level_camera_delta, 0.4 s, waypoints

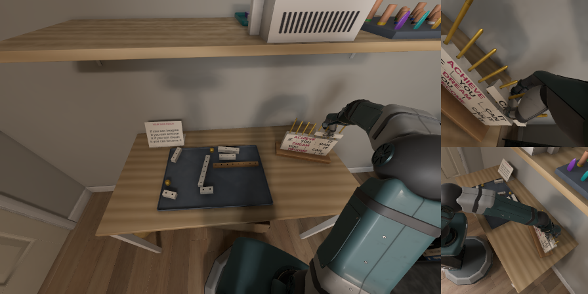R 532 494 533, 26 97 -2, 20 -3 98, 20, tips 15 30 124, 24 64 125, 7 64 125. Base. Head 26 49. Camera 1437, 0 75 66, 100 0 0

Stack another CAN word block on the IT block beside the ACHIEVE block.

R500517500500500500485t501510497i499495498m499496498
